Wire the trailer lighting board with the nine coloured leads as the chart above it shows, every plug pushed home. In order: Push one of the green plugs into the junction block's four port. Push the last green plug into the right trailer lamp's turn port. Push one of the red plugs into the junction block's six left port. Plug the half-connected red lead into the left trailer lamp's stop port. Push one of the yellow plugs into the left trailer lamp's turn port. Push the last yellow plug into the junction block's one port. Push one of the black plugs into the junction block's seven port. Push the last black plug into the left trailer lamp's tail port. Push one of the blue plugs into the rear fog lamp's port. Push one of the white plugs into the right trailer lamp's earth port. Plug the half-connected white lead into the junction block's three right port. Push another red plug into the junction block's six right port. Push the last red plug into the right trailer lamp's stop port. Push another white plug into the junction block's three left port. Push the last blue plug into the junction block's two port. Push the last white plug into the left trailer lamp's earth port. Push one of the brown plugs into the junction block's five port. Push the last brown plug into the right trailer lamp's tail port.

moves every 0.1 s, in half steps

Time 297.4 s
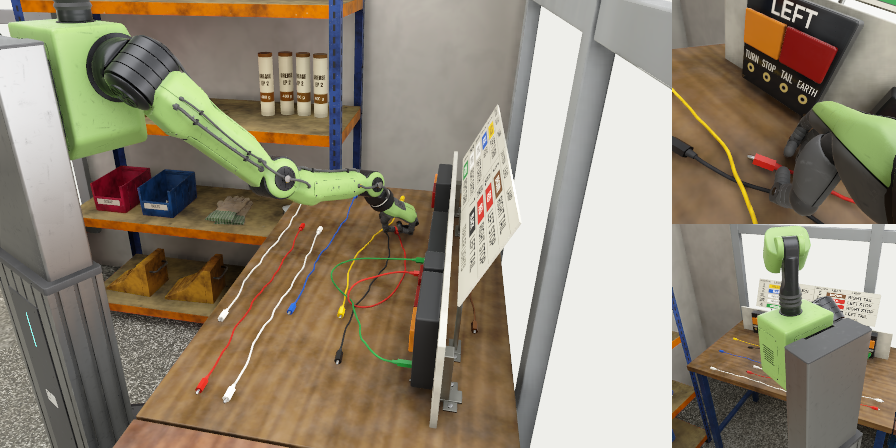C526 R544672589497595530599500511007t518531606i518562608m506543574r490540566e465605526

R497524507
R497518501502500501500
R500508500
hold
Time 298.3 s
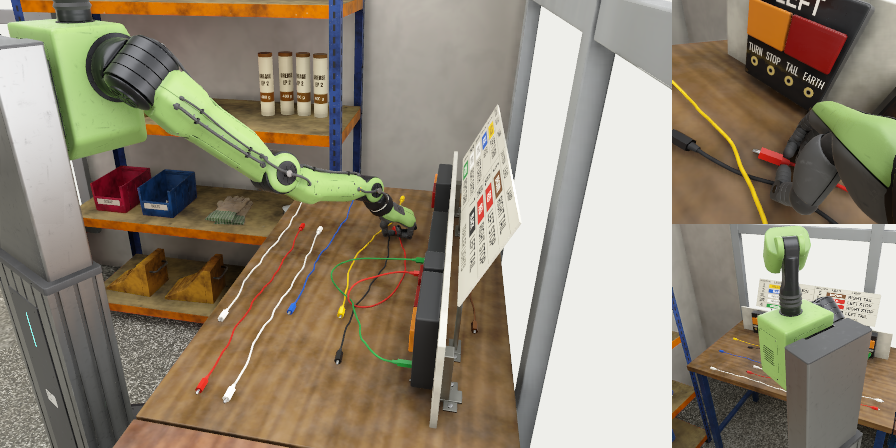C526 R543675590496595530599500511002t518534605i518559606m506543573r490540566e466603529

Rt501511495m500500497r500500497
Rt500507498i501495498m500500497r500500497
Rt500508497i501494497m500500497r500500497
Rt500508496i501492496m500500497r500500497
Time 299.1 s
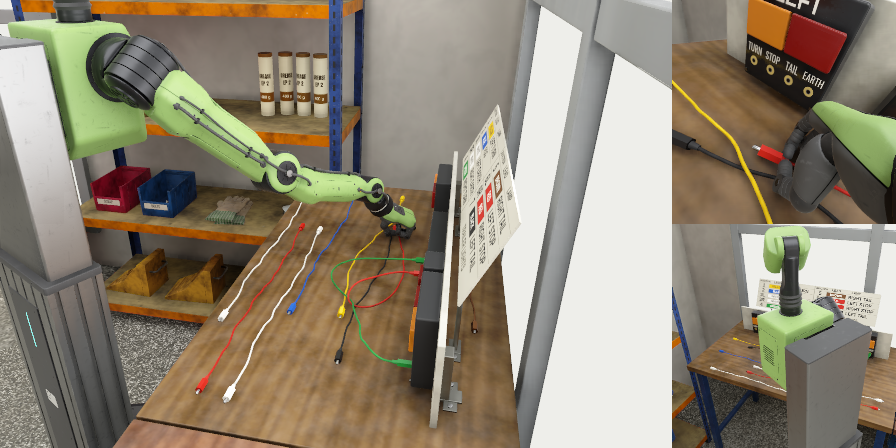C526 R543675589497595530599500511000t518539605i520555606m506543565r490541558e467603529

hold
Ri500490495m500501498r500501499
hold
hold
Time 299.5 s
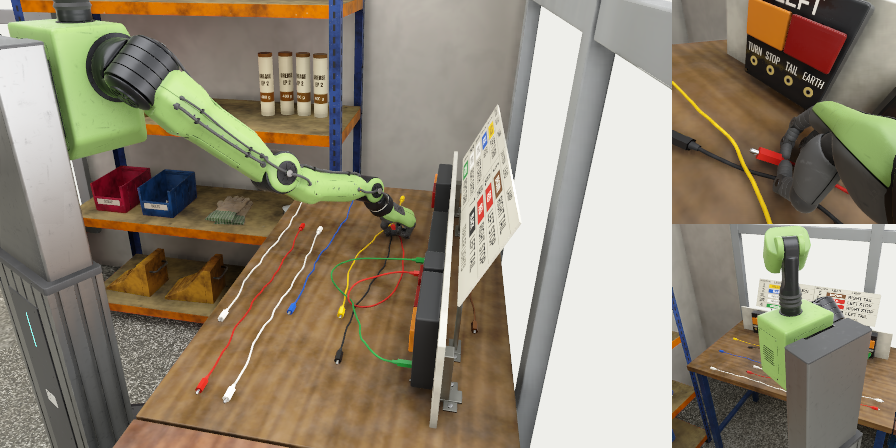C526 R543675590497595530599500511000t518539605i522554607m507544563r490542556e467603529

hold
R500492500499506506500t501511494m500501500r500501500
R502480501499516515500
R502466501500526524500
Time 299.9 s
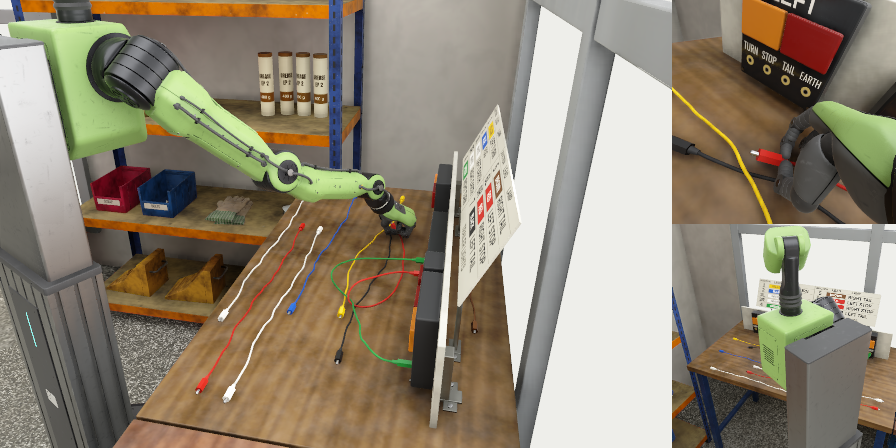C526 R543673589493595530600506505000t517539605i522554607m506545563r490543556e467602529

R498458499499534530500
R494454493497540534500
R490454489497544534500
R485460484495546533500
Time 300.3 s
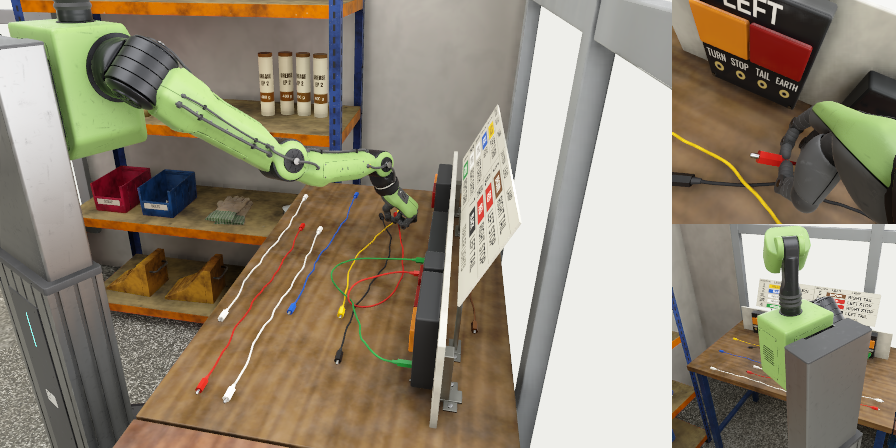C526 R542664588480592533593528477000t517539605i522554607m506545563r490543556e471597533

R483464481494548532500
R481468480493548530500
R477472478492548527500
R474476475489550524500
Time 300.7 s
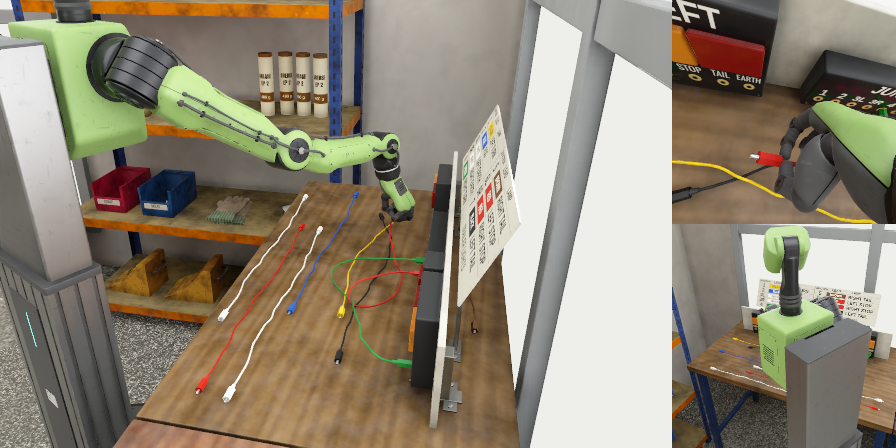C526 R537657584473589537571544445000t516539605i522554607m506545563r490543556e473592535

R473478472487550523500
R472484471486550520500
R473486472485552517500
R473488472484552515500
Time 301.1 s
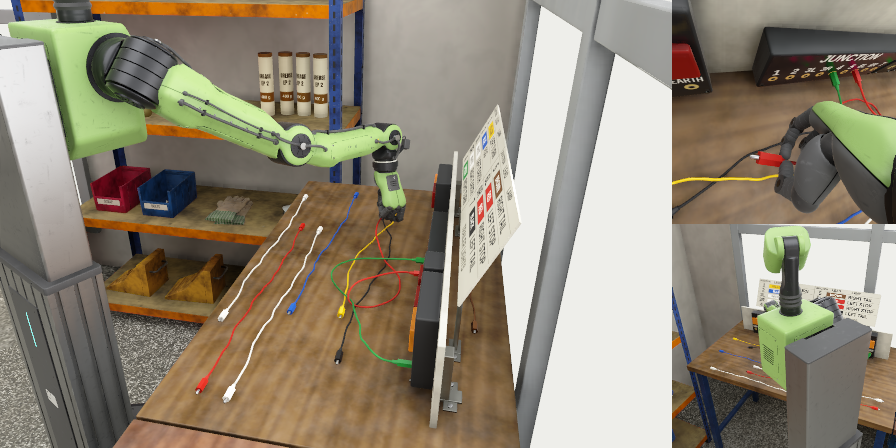C526 R532653579475589539539546420000t516540605i522554607m506545563r490543556e474589536

R473490472482552514500
R472496471482552509500
R473496474480552506500
R475498477481552502500
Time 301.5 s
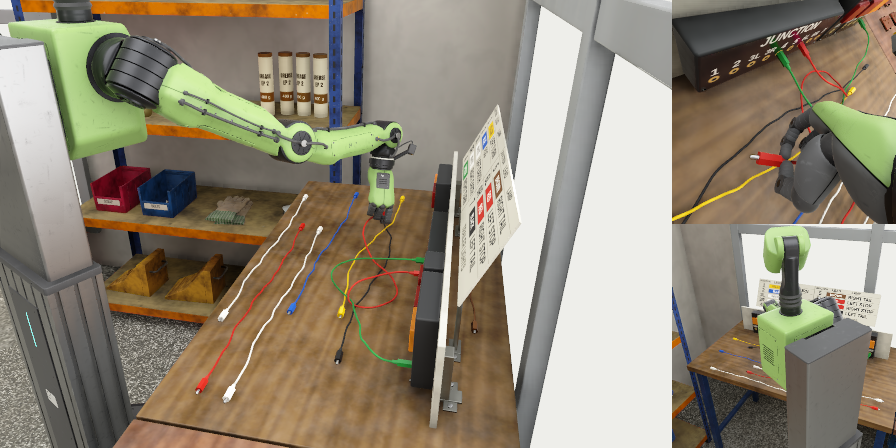C526 R527652573483592535502536407000t516540605i522554607m506545563r490543556e474588537

R480498482481552498500
R483500485483550494500
R486500487484548492500
R493500492488538492500
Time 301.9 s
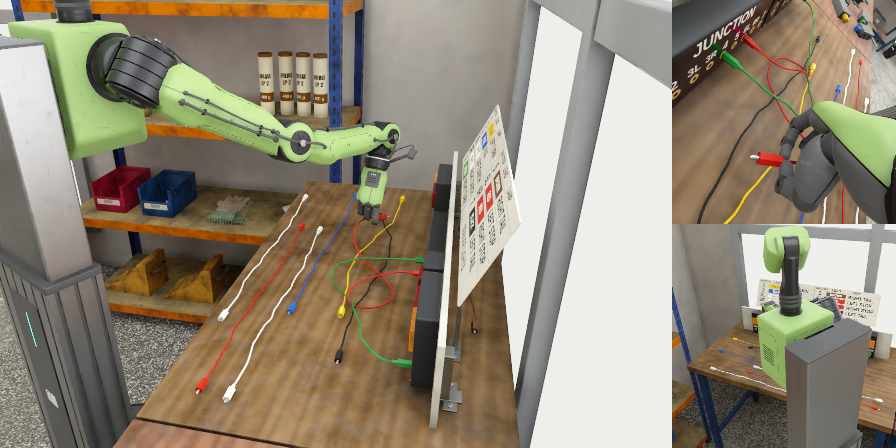C526 R524652569498596526468524408000t516540605i522554607m506545563r490543556e474588538

R496498498492526494500
hold
R500500500498504499500
hold
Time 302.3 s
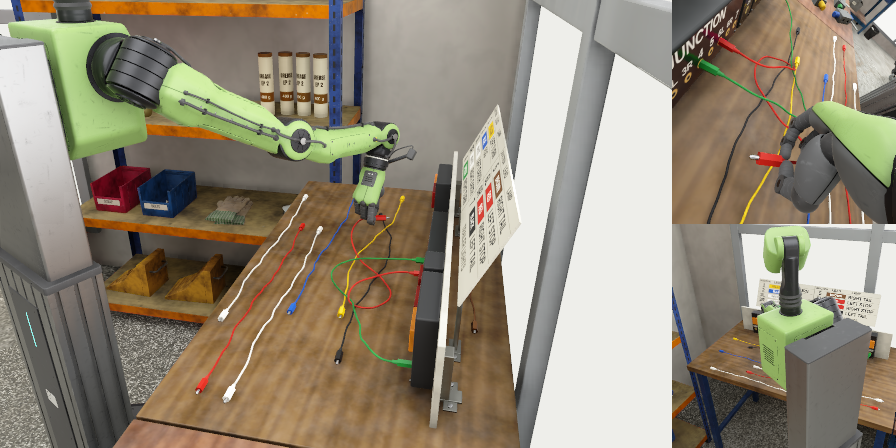C526 R523652569504597523458522412000t516540605i522554607m506545563r490543556e474587539

hold
hold
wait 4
B503500501
B512500503
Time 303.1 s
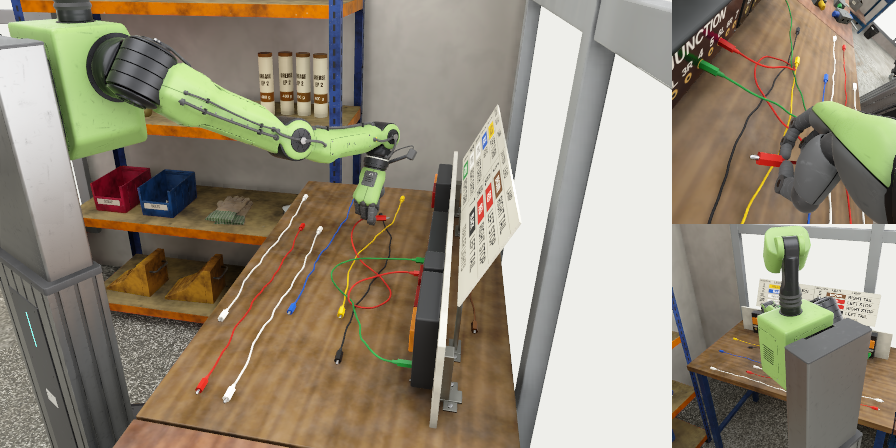C526 R524652569504597523458522412000t516540605i522554607m506545563r490543556e474587539

B526500506
B539500510
B550501513
B557501516
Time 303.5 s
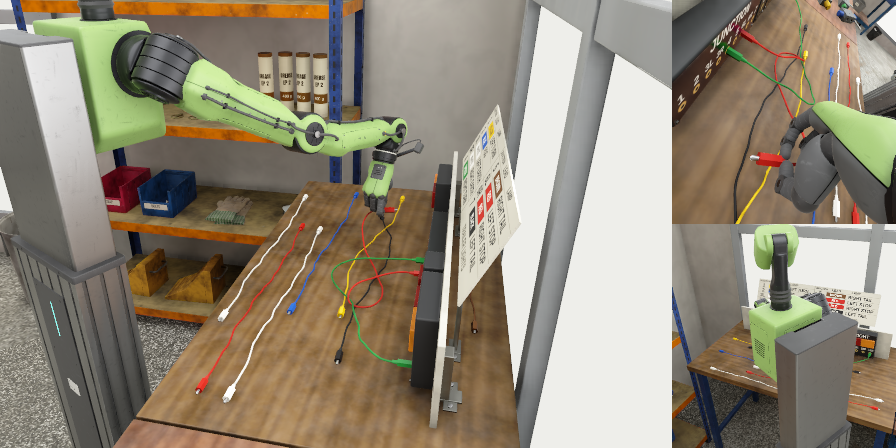C526 R532652584503597523460522411000t516540605i522554607m506545563r490543556e483587553

B562501516
B564501515
B562501515
B557501514
